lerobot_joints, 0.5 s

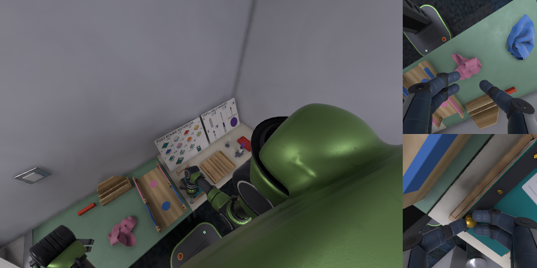R joints 0 -5 75 25 -101 40, 348 -177 805, 0 -1 -100, 74 -67 1, 8, tips 0 -13 129, 12 12 130, -12 12 130. L joints 13 -11 129 -26 -87 -143, 402 342 1085, 0 0 -100, 57 82 0, 32, tips 0 25 145, 12 -24 147, -12 -24 147. Torso joints 813. Base. Head -39 50. Camera 92 -48 1814, 50 -40 -77, -62 -78 0
{"right_j1.pos": 0.2, "right_j2.pos": -4.6, "right_j3.pos": 75.3, "right_j4.pos": 25.5, "right_j5.pos": -100.9, "right_j6.pos": 40.3, "right_grip.pos": 7, "right_thumb_x.pos": 0.0, "right_thumb_y.pos": -13.3, "right_thumb_z.pos": 128.9, "right_index_x.pos": 11.5, "right_index_y.pos": 12.2, "right_index_z.pos": 130.3, "right_middle_x.pos": -11.5, "right_middle_y.pos": 11.9, "right_middle_z.pos": 130.4, "left_j1.pos": 12.6, "left_j2.pos": -10.8, "left_j3.pos": 129.1, "left_j4.pos": -25.8, "left_j5.pos": -86.7, "left_j6.pos": -143.3, "left_grip.pos": 25, "left_thumb_x.pos": 0.0, "left_thumb_y.pos": 24.5, "left_thumb_z.pos": 145.1, "left_index_x.pos": 11.5, "left_index_y.pos": -24.0, "left_index_z.pos": 146.9, "left_middle_x.pos": -11.5, "left_middle_y.pos": -24.2, "left_middle_z.pos": 146.8, "t1.pos": 812.9, "forward.pos": 0.0, "left.pos": 0.0, "turn_left.pos": 0.0, "pan.pos": -38.7, "tilt.pos": 50.0}

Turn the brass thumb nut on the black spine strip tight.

{"right_j1.pos": 3.9, "right_j2.pos": -17.0, "right_j3.pos": 86.3, "right_j4.pos": 42.9, "right_j5.pos": -56.3, "right_j6.pos": 97.8, "right_grip.pos": 0, "right_thumb_x.pos": 0.0, "right_thumb_y.pos": -9.3, "right_thumb_z.pos": 127.9, "right_index_x.pos": 11.5, "right_index_y.pos": 7.8, "right_index_z.pos": 127.7, "right_middle_x.pos": -11.5, "right_middle_y.pos": 7.4, "right_middle_z.pos": 127.7, "left_j1.pos": 12.5, "left_j2.pos": -10.7, "left_j3.pos": 129.0, "left_j4.pos": -25.8, "left_j5.pos": -86.7, "left_j6.pos": -143.3, "left_grip.pos": 25, "left_thumb_x.pos": 0.0, "left_thumb_y.pos": 24.6, "left_thumb_z.pos": 145.0, "left_index_x.pos": 11.5, "left_index_y.pos": -23.8, "left_index_z.pos": 146.9, "left_middle_x.pos": -11.5, "left_middle_y.pos": -24.1, "left_middle_z.pos": 146.9, "t1.pos": 812.8, "forward.pos": 0.1, "left.pos": 0.0, "turn_left.pos": 0.0, "pan.pos": -38.6, "tilt.pos": 50.0}
